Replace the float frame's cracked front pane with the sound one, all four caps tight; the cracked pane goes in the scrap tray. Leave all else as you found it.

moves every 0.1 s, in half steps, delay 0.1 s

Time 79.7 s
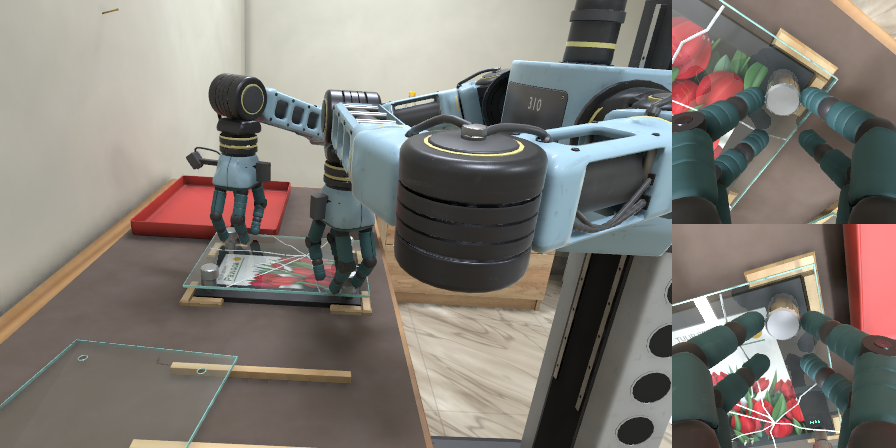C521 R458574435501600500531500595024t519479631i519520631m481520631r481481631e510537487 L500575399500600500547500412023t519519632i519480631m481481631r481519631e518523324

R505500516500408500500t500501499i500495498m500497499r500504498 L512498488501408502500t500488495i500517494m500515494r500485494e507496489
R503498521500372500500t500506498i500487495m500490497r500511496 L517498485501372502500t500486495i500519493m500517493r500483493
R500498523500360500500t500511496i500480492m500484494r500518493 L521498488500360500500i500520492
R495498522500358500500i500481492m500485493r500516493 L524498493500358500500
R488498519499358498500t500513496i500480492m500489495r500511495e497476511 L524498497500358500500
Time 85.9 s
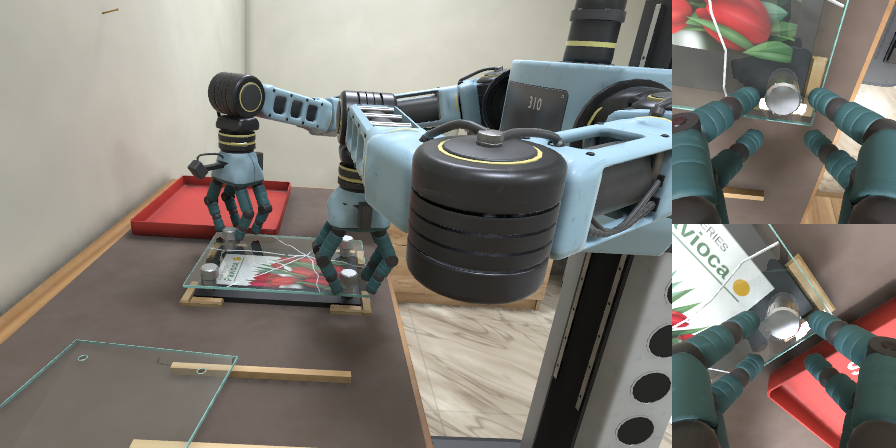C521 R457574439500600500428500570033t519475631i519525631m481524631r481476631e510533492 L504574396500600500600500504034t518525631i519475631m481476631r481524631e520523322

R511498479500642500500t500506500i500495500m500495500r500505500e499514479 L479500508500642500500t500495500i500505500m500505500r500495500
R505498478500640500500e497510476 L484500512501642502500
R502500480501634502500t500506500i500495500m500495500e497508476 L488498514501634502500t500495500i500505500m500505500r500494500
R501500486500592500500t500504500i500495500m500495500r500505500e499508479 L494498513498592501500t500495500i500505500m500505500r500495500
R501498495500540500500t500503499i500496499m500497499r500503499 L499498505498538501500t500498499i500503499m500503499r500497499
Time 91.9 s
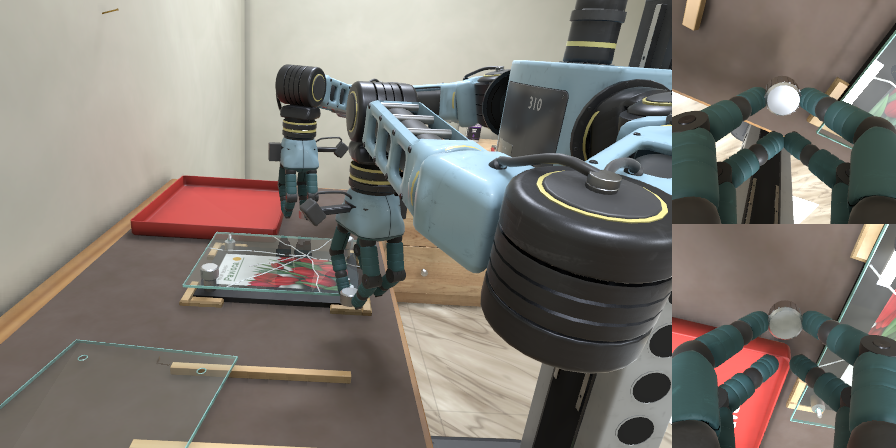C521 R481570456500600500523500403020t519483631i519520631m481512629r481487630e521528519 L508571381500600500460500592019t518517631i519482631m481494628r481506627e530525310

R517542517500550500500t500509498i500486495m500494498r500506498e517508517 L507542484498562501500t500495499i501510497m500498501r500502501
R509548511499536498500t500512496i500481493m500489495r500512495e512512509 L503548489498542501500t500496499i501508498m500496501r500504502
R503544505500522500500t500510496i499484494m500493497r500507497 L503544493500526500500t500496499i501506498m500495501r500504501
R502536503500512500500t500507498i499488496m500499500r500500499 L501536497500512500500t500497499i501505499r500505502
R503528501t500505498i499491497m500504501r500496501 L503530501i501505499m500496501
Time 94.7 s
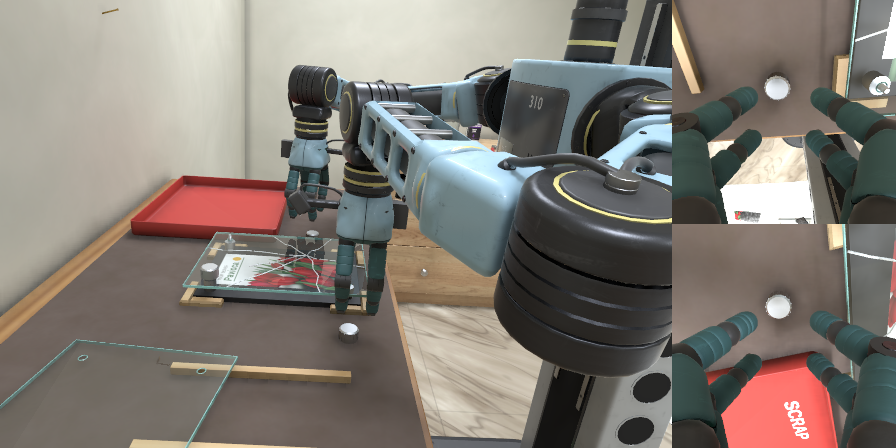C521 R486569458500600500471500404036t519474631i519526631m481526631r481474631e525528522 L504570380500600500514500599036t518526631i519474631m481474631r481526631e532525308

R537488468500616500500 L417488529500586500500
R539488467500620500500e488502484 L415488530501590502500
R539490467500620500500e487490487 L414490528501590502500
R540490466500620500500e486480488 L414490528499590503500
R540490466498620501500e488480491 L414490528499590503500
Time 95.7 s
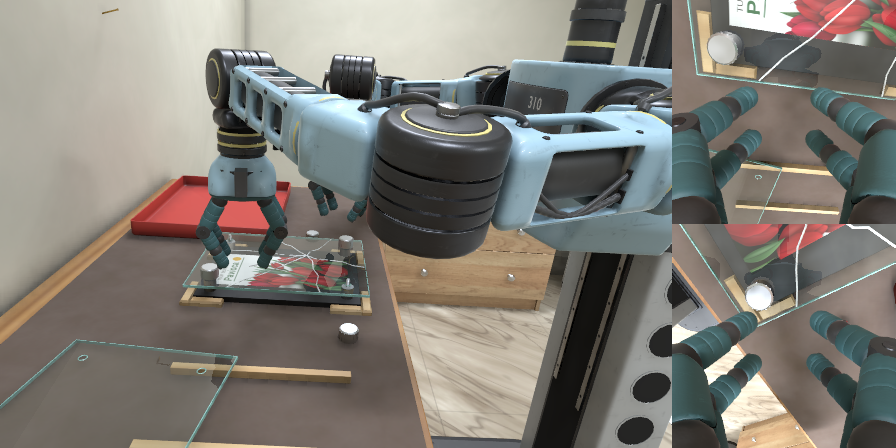C521 R502565443500600500414500552036t519474631i519526631m481526631r481474631e519524516 L466565392501600500600499506036t518526631i519474631m481474631r481526631e514520332

R533492473500598500500 L430492523500574504500
R525492480500576500500 L448494518500558504500
R519494484500554500500 L462496511500540504500
R511496491500530500500 L480496505499522503500
hold
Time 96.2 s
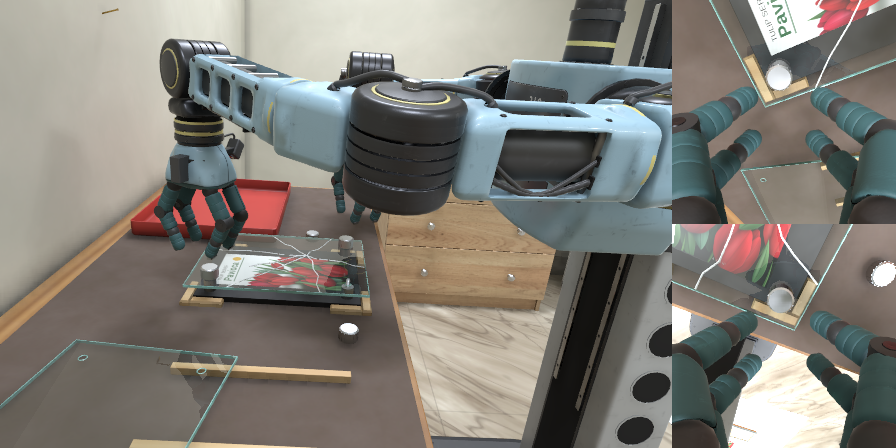C521 R508563438500600501461499592036t519474631i519526631m481526631r481474631e516523512 L453563397500600500592500460036t518526631i519474631m481474631r481526631e509517345

hold
hold
R501520497498506501500i500498500m500498500r500501500 L500520500500508500500t500499500
R502538496498512501500t500501500i500499500m500499500 L498540501502516499500
R502550496500512500500 L498552501502516499500
R501548497500510500500 L500548500501512502500
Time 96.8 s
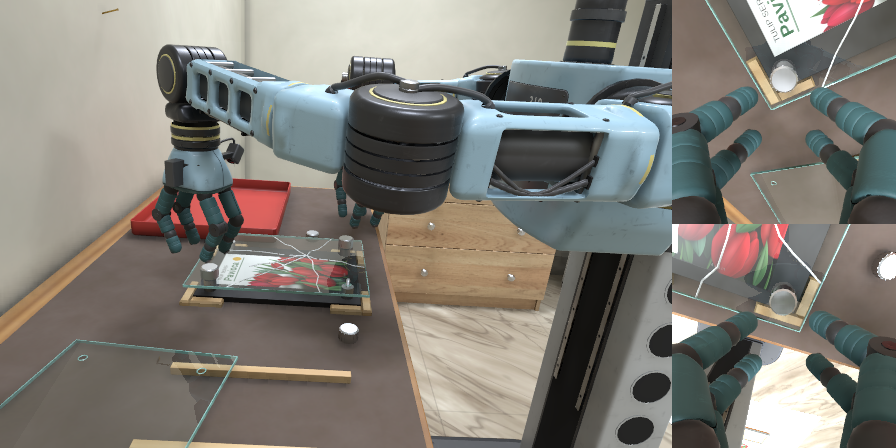C521 R508566438500600500466500594035t519474631i519525631m481525631r481474631e517525512 L452566397500600500589500455036t518526631i519474631m481474631r481526631e509518347

R501542497 L502540499
R502534499 L502532499501504502500
R502520499 L502520499
Rt500505500i500494500m500494500r500506500 Lt500494500i500507500m500506500r500494500
Rt500502500i500497499m500498499r500502499 Lt500498500i500503500m500502500r500498500
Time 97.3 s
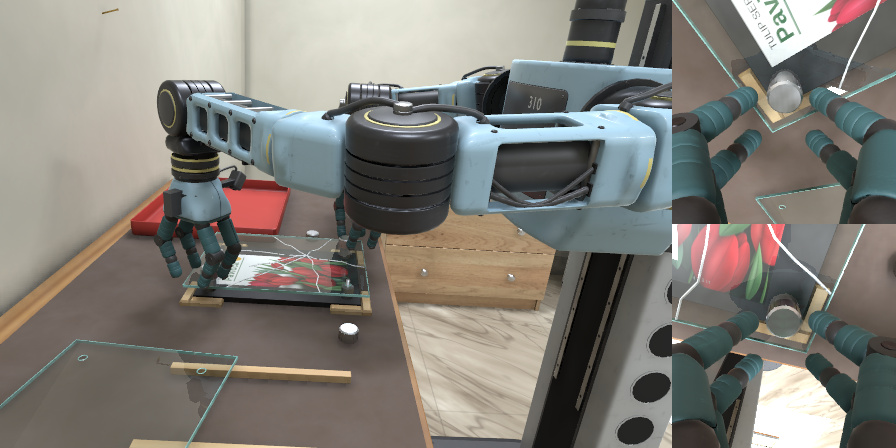C521 R508575437500600500471500596034t519475631i519525631m481525631r481475631e517529512 L451575397500600500586500449036t518526631i519474631m481474631r481526631e509522346

Rt500505499i500491498m500491498r500508498 Lt500494498i500510497m500509498r500491498
Rt500504500i500495500m500495500r500504500 Lt500494500i500506500m500505500r500495500
L503500501t500495500i500505500
Rt500503501i500502501m500497501r500502501 Lt500502501i500498501m500503501r500497501
Rt500498501m500497501r500503501 Lm500504501r500496501
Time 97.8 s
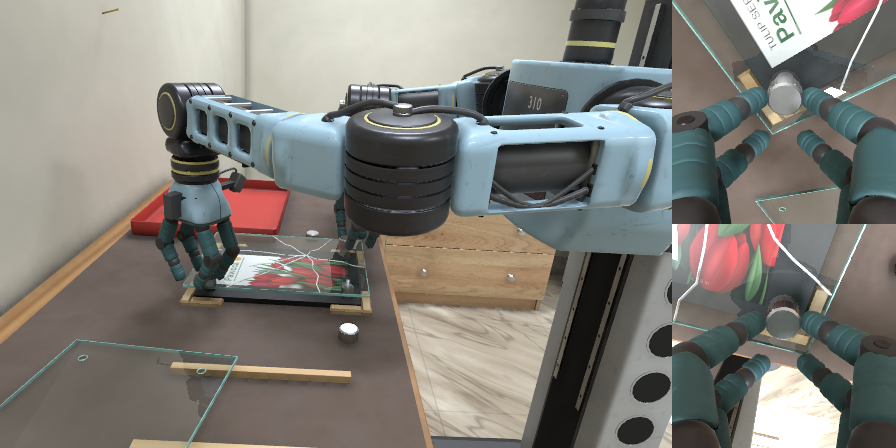C521 R508575437500600500471500596023t519480631i519519631m481518631r481481630e517529512 L451575397500600501586501449022t518519631i519481631m481482631r481518631e509522346

Rt499500500i500498499m500499500r500502500 Lt500495499i500507498m500505499r500495499
Rt500505498i500490497m500493497r500507498 Lt500489496i500515495m500511495r500489495
Rt500512496i500481494m500486494r500514494 Lt500484495i500522492m500517492r500483492
Rt500514495i500478492m500482492r500518492 Lm500514493r500486493
Rr500513494 Lt500486495i500520492m500509496r500491496
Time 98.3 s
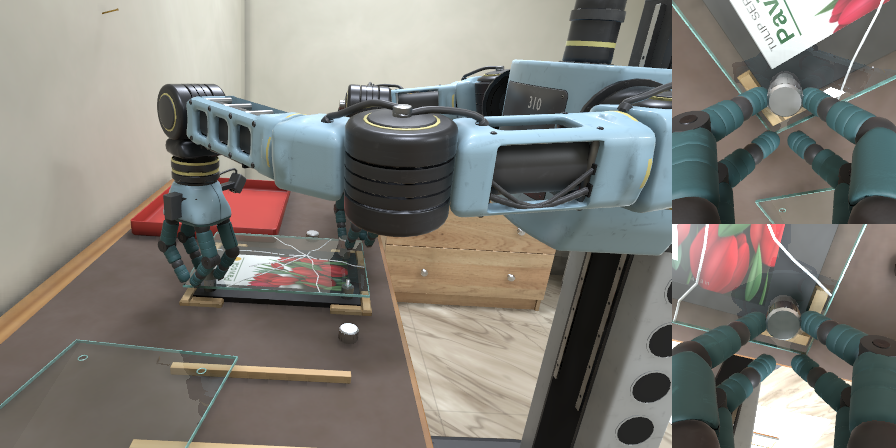C521 R508575437500600500471500596020t518481631i519518631m481511629r481488629e517529512 L451576397500600501586500449019t518518631i519483631m481492628r481508628e509522346

R503498501500498500500t500513495 L502496499500498500500
R503498501500490500500 L503496498500490500500
R502500503500478500500 L505496497500476500500
R500500507500452500500e503490510 L510496497500452500500
R497498511500426500500 L514496496500426500500
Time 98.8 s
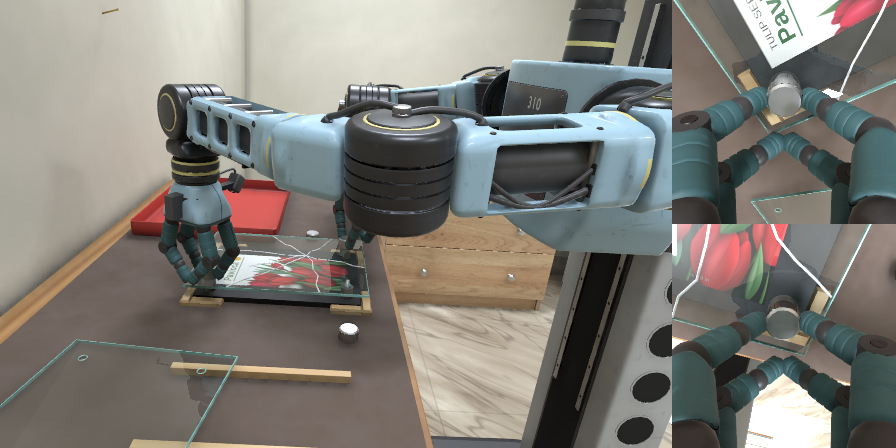C521 R508575438500600500465500594019t519482630i519517631m481505627r481493627e518529513 L451576397500600500589500454018t518518631i519483631m481494627r481506627e510522346

R491498512498396501500 L520496498500396500500
R487498513500374500500 L522498498500374500500
R483498510500362500500 L525496503502362499500
R481498507500358500500 L524496509502358499500
R480498502498356501500e499488503 L522496513502356499500
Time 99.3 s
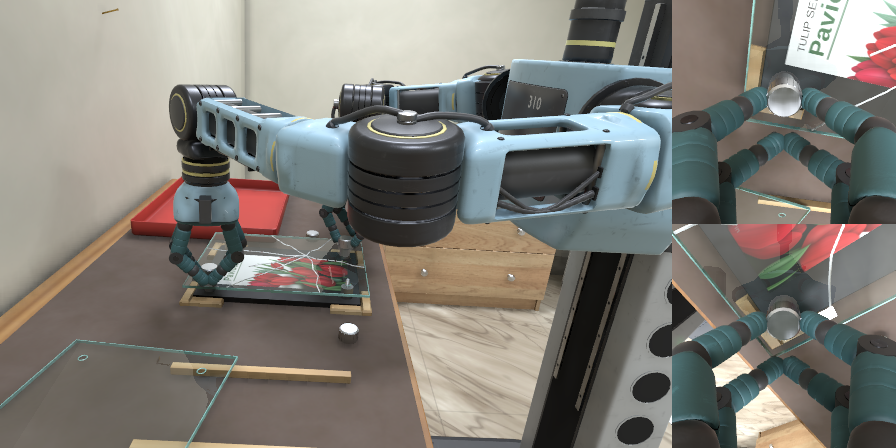C521 R506575440500600500409500542019t519482630i519517631m481505627r481493627e519527515 L455576397499600500595501531018t518517631i519483631m481494627r481506627e510523343

R480498498498356501500e495486496 L519496516502356499500
R481498492499356503500 L514496520500356500500
R481498488501356502500 L508496521500356500500
R485498483501356502500 L503496521500356500500
R489498481500356500500 L499496522503358501500
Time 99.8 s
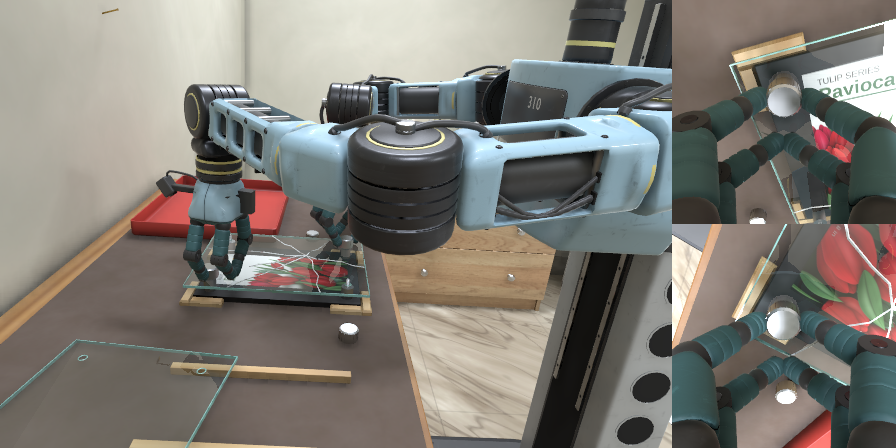C521 R501575439500600500422500437019t519482630i519517631m481505627r481493627e518525514 L458576400500600500515500599018t518517631i519483631m481494627r481506627e510525344

R494498478500358500500e488492484 L495498522503358501500
R498498478500358500500e488490484 L491498520500356500500
R504498476498356501500e489492481 L486496515500356500500
R510498478498356501500e491494485 L484496512500356500500
R514498480501356502500t500512496i501479491 L481496507501356502500
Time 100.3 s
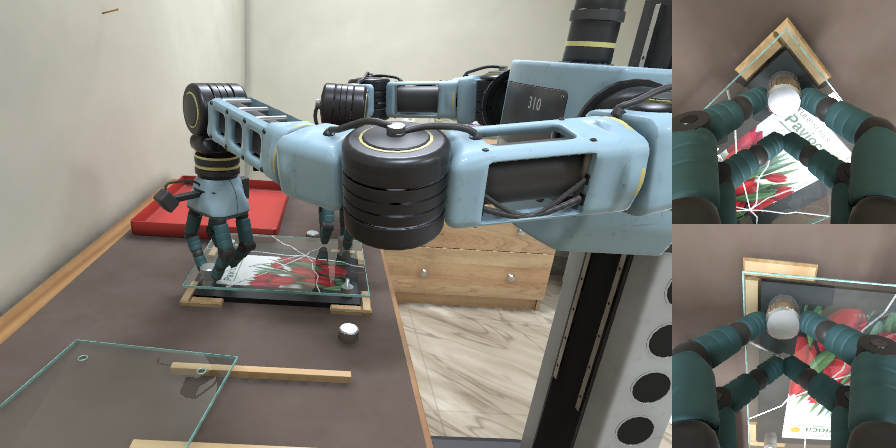C521 R499575435500600500521500402019t519482630i519517631m481505627r481493627e515524510 L456576405500600500418500558018t518517631i519483631m481494627r481506627e509526350

R517498483501356502500 L480496502501356502500
R520498486500356500500 L481496495500356500500
R523498491500358500500 L481496492500358500500
R526498496500358500500e499496498 L483496487500358500500
R526498501500356500500e500490504 L486496485500358500500i500521491e502512511
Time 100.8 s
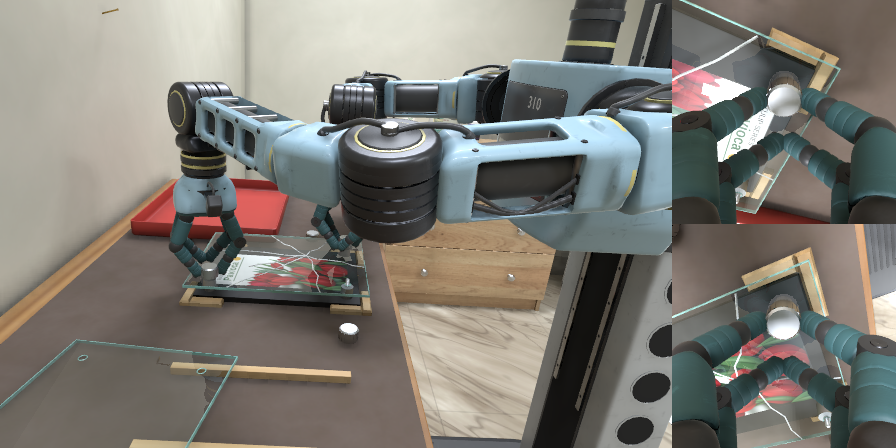C521 R503575431500600500597500475019t519482630i519517631m481505627r481493627e514523507 L451576405500600501412501452018t518517631i519483631m481494627r481506627e509527354

R524498504500356500500 L490496480500356500500e502512503
R522498510500356500500 L497496479500356500500
R518498515500358500500 L500496477500356500500
R515498517500366500500t500509497i501484493m500494497r500506497 L505496478500364500500t500490497i500516494m500505498r500495498
R510498513500406500500t500503499i500494498m500498499r500502499 L505496485500406500500t500497499i500505498m500502499r500498499
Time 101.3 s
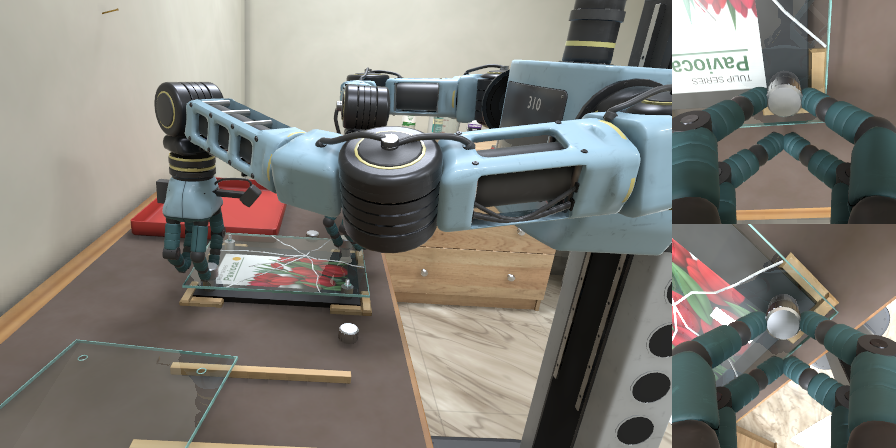C521 R507575433500600500565500576019t519482630i519517631m481505627r481493627e514521509 L449576401500600501503501400018t518517631i519483631m481494627r481506627e509529353

R506498506500452500500t500499500i500501500m500501500r500499500 L505496492499452498500t500501500i500499500m500499500r500501500
Rt500497500i500503500m500503500r500497500 Lt500503500i500497500m500497500r500503500
Rt500495500i500505500m500505500r500495500 Lt500504500i500495500m500495500r500505500
Rt500493500i500506500m500513502r500488502 Lt500507499i500493499m500488502r500512502
Rt500496500m500514503r500487503 Lt500505500i500495500m500487503r500513503
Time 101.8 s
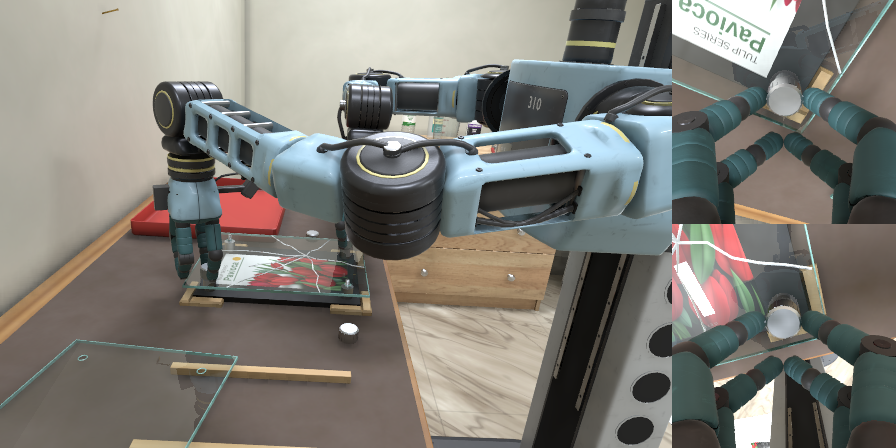C521 R508575435500600500529500596025t519479631i519520631m481508627r481491627e515521510 L449575399500600500544500410025t518521631i519480631m481491627r481509627e510530352

Rt500499500i500503500m500512503r500489503 Lt500502500m500488503r500512503
Ri500501500m500508502r500493502 Lr500508502
Rr500496501 Lm500495501
Rm500503501r500497501 Lm500497501r500503501
hold
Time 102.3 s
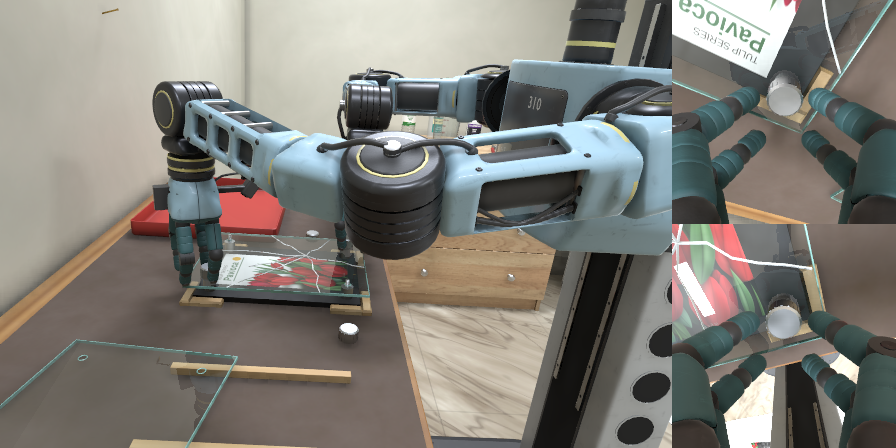C521 R508575435500600500529500596033t519475631i519525631m481523630r481477630e515521510 L449575399500600500543500410033t518525631i519475631m481477630r481523630e510530352

hold
R498500492500548500500 L500498507501548502500
R493500485500596500500e493500488 L499498514501598502500
R490500483500630500500e492502486 L501498521500632500500
R486498485500640500500e493502488 L505500520498640501500
R482498490500642500500e495506487 L510500520498642501500
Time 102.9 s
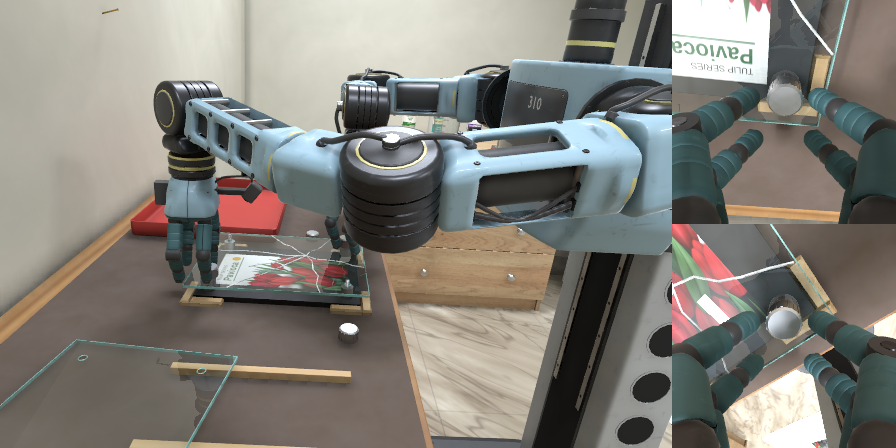C521 R507575433500600500568500573033t519475631i519525631m481524631r481476631e514521509 L449575401500600501498501400033t518525631i519475631m481475631r481524631e509528354

R480498493500642500500e496502489 L514498520501642502500
R480500498500642500500 L516498516500642500500
R480500502500642500500 L521498511500640500500
R481500507500642500500 L523498507498640501500
R484498512500640500500 L525498503500642500500
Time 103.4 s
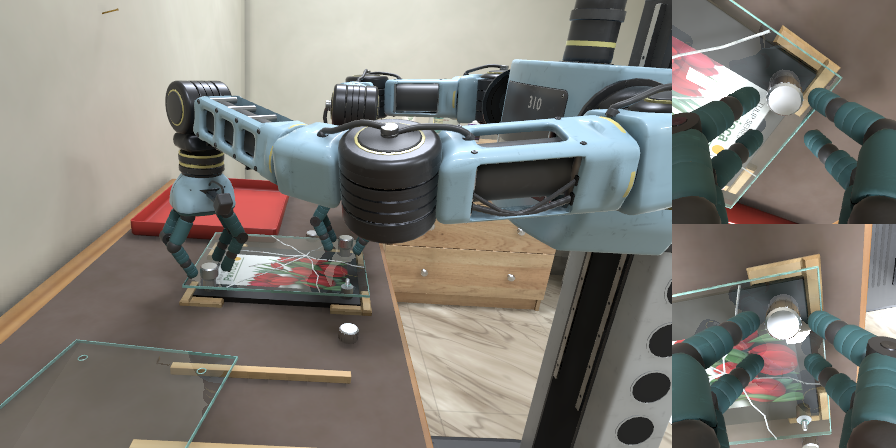C521 R502575431500600500596499472033t519475631i519525631m481524631r481476631e514522507 L452575405500600500410500456033t518525631i519475631m481475631r481524631e509527354

R486498515500640500500 L524500497500642500500
R490498518500642500500e507504512 L524500493500642500500
R495500522500642500500e509500515 L521498488500642500500
R499500522500642500500e509498515 L519498484500640500500
R504500523500642500500 L516498481500640500500
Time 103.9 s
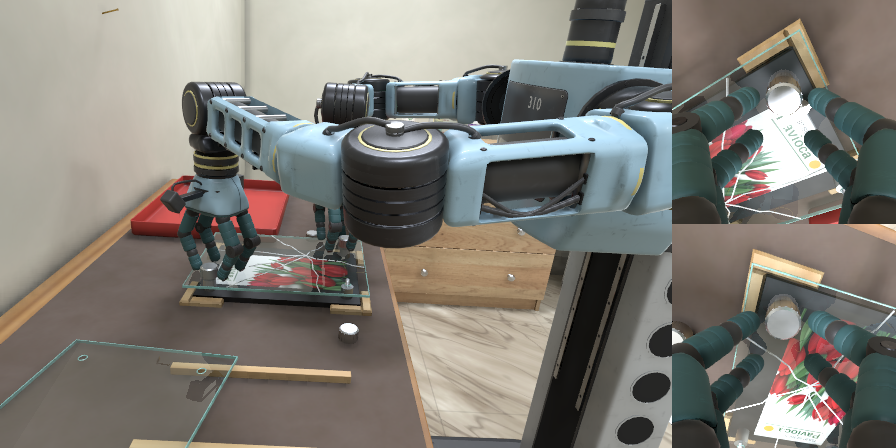C521 R499575435500600499519499402033t519475631i519525631m481524631r481476631e515524510 L456575405500600500419500559033t518525631i519475631m481475631r481524631e509526349

R510500520502642499500 L513500478500642500500
R514498520502642499500 L507498477500642500500
R516498516500640500500 L502500476500642500500
R521500511500640500500e509504515 L496498477500642500500
R523500507500642500500 L490498480500642500500
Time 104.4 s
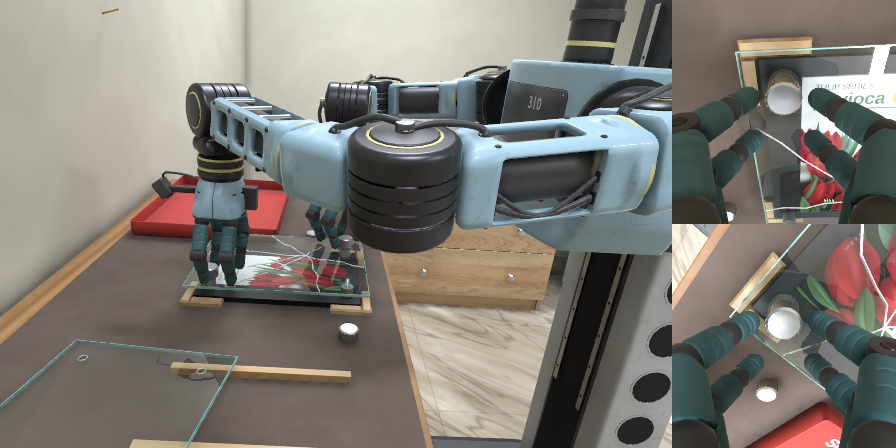C521 R501575440500600500422500438033t519475631i519525631m481524631r481476631e518525514 L458575400500600500515500599033t518525631i519475631m481475631r481524631e510525344

R524498502500642500500 L487498482500640500500
R524498497500642500500 L485500486500640500500
R522500494500642500500 L482500490501642502500
R522500489500642500500t500504501i500494500m500495500r500505500e497508495 L480498493501642502500t500495500i500505500m500505500r500495500
R519500484500642500500e494508490 L480498498499642503500
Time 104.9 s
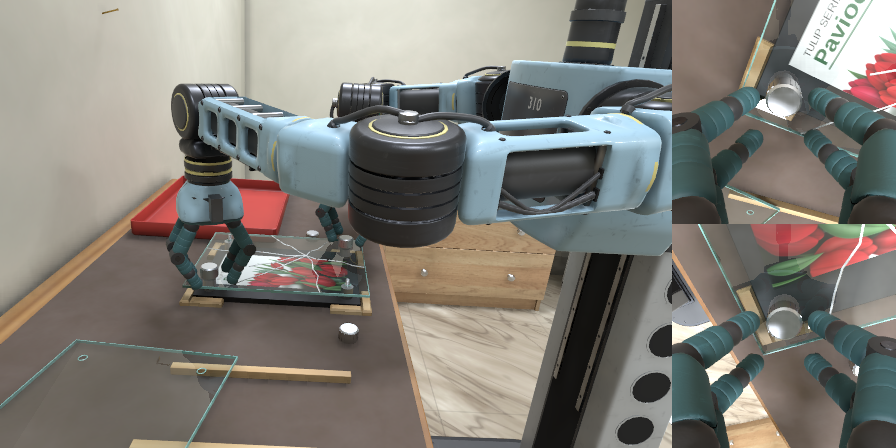C521 R506575440500600500409500541033t519475631i519525631m481524631r481476631e519527515 L455575397500600500595500532033t518525631i519475631m481475631r481524631e510523343

R515498482500634500500t500504500m500495500r500505500e492506486 L481498504498634501500t500495500i500505500m500505500r500495500
R511498487500592500500t500505500i500495500m500495500r500505500 L489498504498594501500t500495500i500505500m500505500r500495500
R506498494500538500500t500504498i500494498m500495498r500505498 L497498502500540500500t500498499i500504499m500504499r500496499
R500500504500466500500t500508497i500488495m500489496r500511496 L508498498500466500500t500494498i500510497m500509497r500490497
R494500513500408500500t500511495i500481492m500484493r500516493 L516498495500408500500t500490496i500517493m500515494r500485494
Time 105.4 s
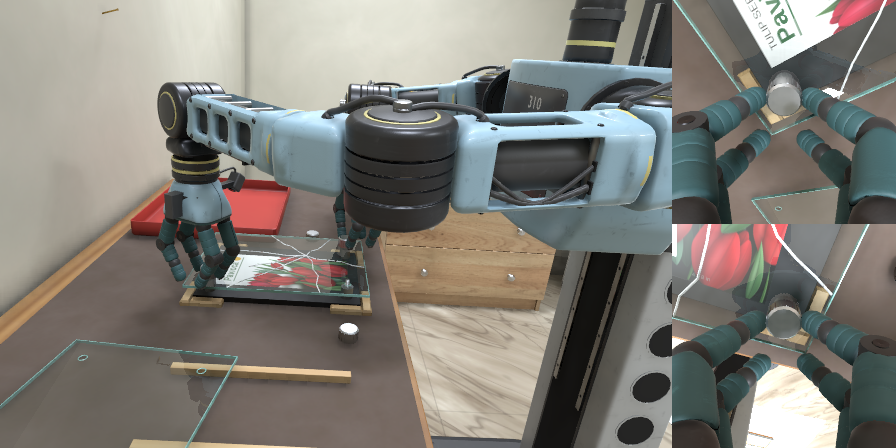C521 R508575437500600500468500595022t519481631i519519632m481517631r481482631e517528513 L451575397500600500587500451022t518519631i519481631m481482631r481518631e509522346

R489498516500372500500t500511496i500481492m500485494r500515494 L523498496500372500500t500488495i500519492m500516493r500484493
R485498514500360500500t500512496i500480492m500489496r500511496 L525498499501360502500t500487495i500519492m500513494r500487494
R483498510500358500500e502486508 L524496504503358501500m500508497r500493497
R480498505500358500500e499488503 L522496510502358499500i500519492
R479498501498358501500m500494497r500506497e497488499 L520496514502358499500e500514504
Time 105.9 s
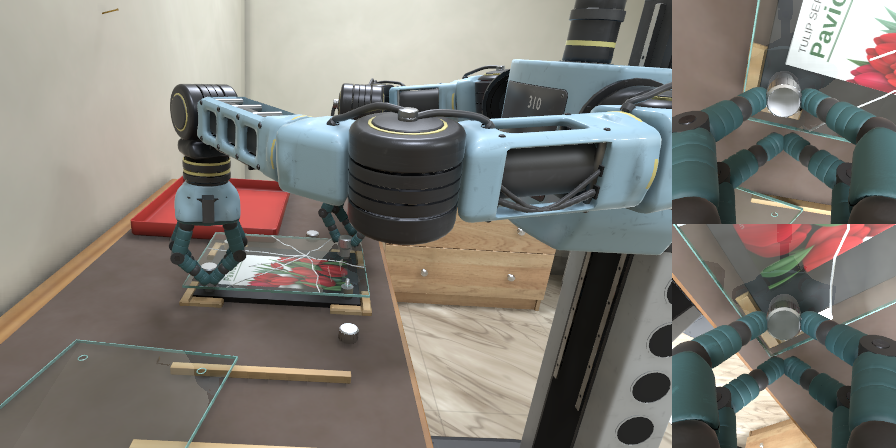C521 R505575440500600500407500536019t519483630i519518631m481506627r481494627e519527515 L455575397499600500593501536019t518517630i519482631m481494626r481506626e510523343

R479498496498358501500e495490496 L517496517500358500500
R481498492498358501500 L514496520500358500500
R483496487501358502500 L508496521502358499500
R487496482501358502500 L503496521502358499500
R490498480501358502500 L499498522500358500500
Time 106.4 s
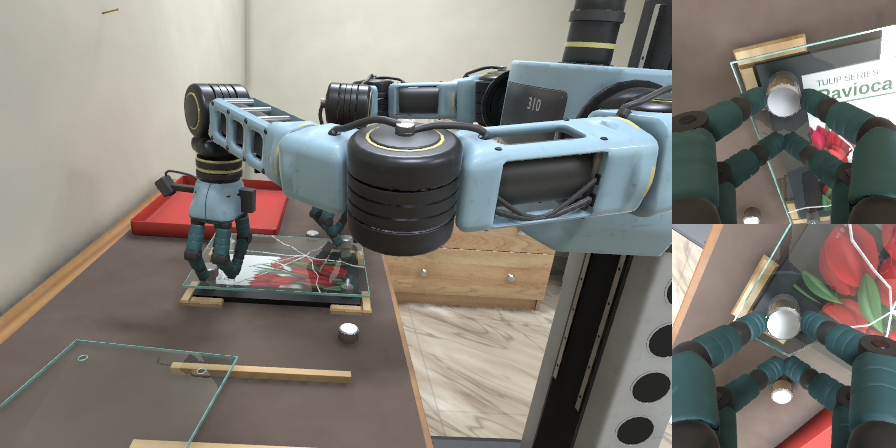C521 R501575439500600500425500434019t519482630i519518631m481506627r481494627e518525514 L458575400500600500511500599019t518517630i519482631m481494627r481506627e510525344

R496498477500358500500e487494478 L493496520500358500500
R500498477500358500500e488492479 L490496518500358500500
R505496478498358501500e490488483 L486496515501358502500
R510498478498358501500 L484496512501358502500
R515498482500360500500 L483496506500358500500
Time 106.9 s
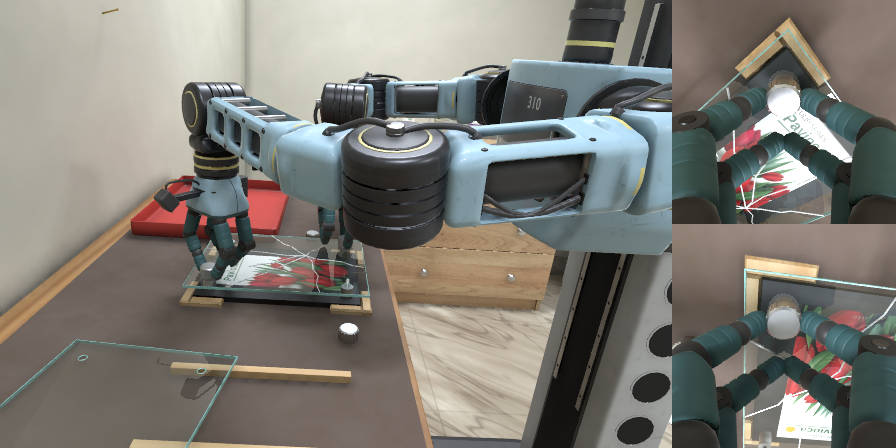C521 R499575435500600500525500403019t519482630i519518631m481506627r481494627e515523509 L456575405500600500416500555019t518517630i519482631m481494627r481506627e509526350

R519498484500360500500 L479496501500358500500
R521498488500358500500 L481496495500358500500
R523498491500358500500 L481496492500360500500
R524498497500358500500e499494498 L486496488500360500500
R524498502500358500500e501490506 L488496484500358500500
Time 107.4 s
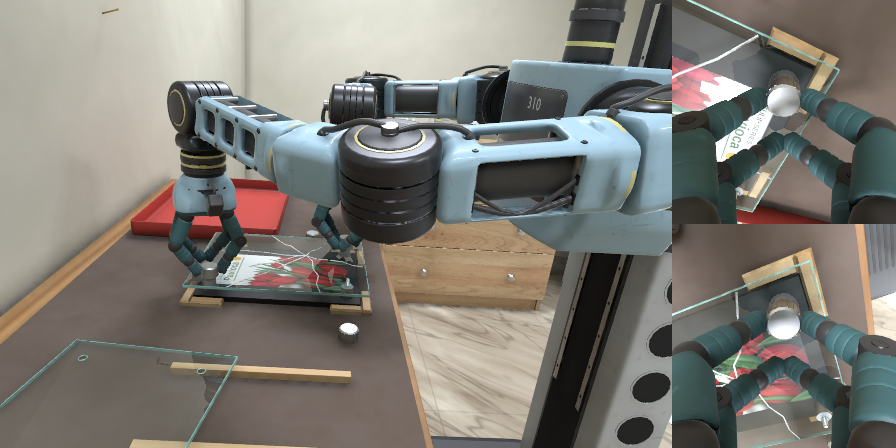C521 R503575431500600500597500477019t519482630i519518631m481506627r481494627e513523507 L451575405500600501413500451019t518517630i519482631m481494627r481506627e509527354

R523498507498358501500e504490507 L490496480500358500500
R522498510498358501500 L495498480500358500500
R518498515500358500500 L500498477499358498500e504516495
R515498517501366502500t499509497i500485495m500495498r500505498 L505496478499366498500t500491498i500515495m500505498r500495498
R510498513501408502500t500503499i500495498m500498499r500502499 L505496485500406500500t500497499i500505498m500502499r500498499
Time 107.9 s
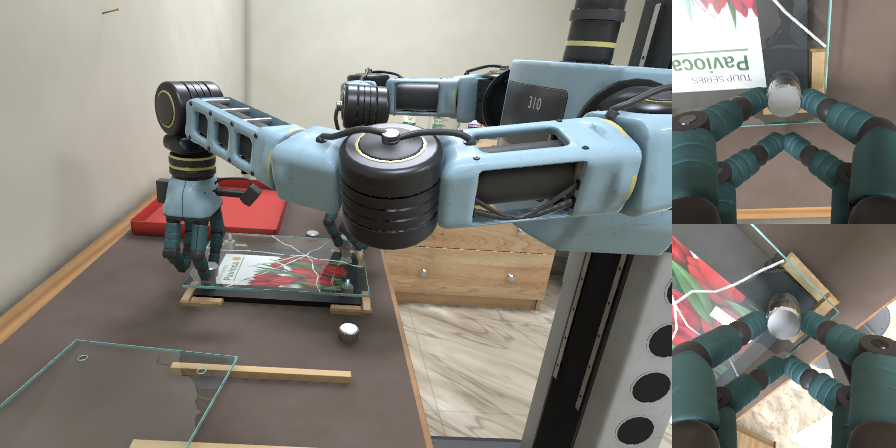C521 R507575433500600499565500576019t519482630i519518631m481506627r481494627e514521509 L449575401500600501503501400018t518517630i519483631m481494627r481506627e509528353

R506498506500454500500t500499500i500501500m500501500r500499500 Lt500501500i500499500m500499500r500501500
Rt500497500i500503500m500503500r500497500 L502496496500486500500t500503500i500497500m500497500r500503500
Rt500495500i500505500m500505500r500495500 L502498499t500504500i500495500m500495500r500505500
Rt500493500i500506500m500512502r500488502 Lt500506500i500494500m500488502r500512502
Rt500496500i500504500m500513503r500487503 Lt500504500i500496500m500487503r500513503
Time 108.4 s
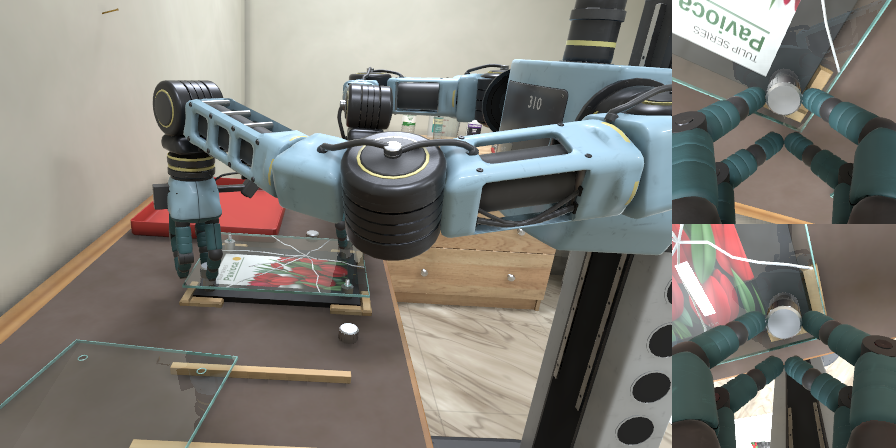C521 R508575435500600500529500596025t519479630i519521631m481509627r481491627e515521511 L449575399500600500544500410025t518521631i519479631m481491627r481509627e510530352

Rt500499501m500512503r500488503 Lm500488503r500512503
Rm500508502 Lm500492502
Rr500495501
Rm500503501r500497501 Lm500497501r500503501
hold
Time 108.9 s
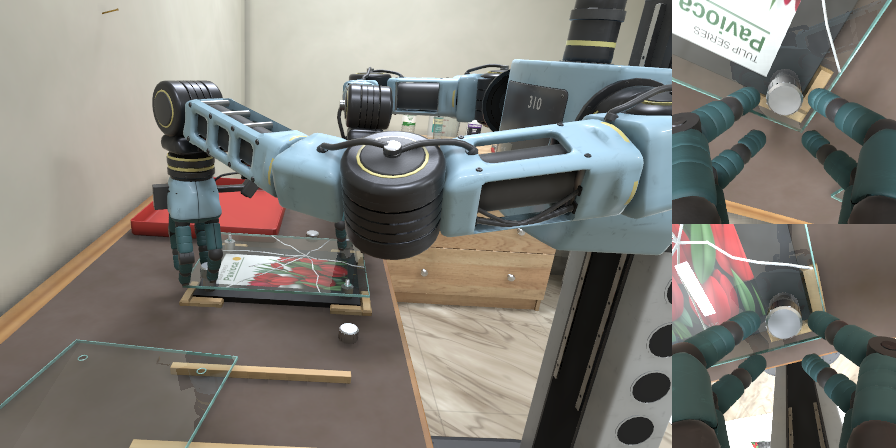C521 R508575435500600500529500596032t519476631i519525631m481523630r481477630e515521511 L449575399500600500543500410033t518525631i519475631m481477630r481523630e510530352

hold
R498498492500548500500t500499500 L501498506500548500500
R493498485500596500500 L499498514500598500500
R488498484500630500500e491504482 L501498521500632500500
R486500485500640500500e491500482 L506500522501640502500
R482500490500642500500 L511500522501640502500
